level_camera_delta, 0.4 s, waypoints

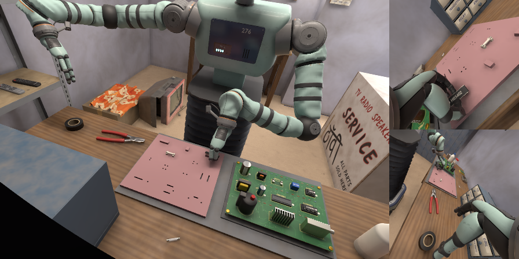R -401 324 649, 0 100 1, 66 0 -75, 81, tips 13 -10 103, 18 89 104, 3 90 105. L 118 503 484, 0 100 0, 31 0 95, 7, tips 14 -23 91, 15 -49 92, 5 -36 62. Camera 525, 7 62 78, 99 -11 0

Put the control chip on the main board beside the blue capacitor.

R500500500t500500500m500500500 L500495501500500500493t501496499i500504498m500500495
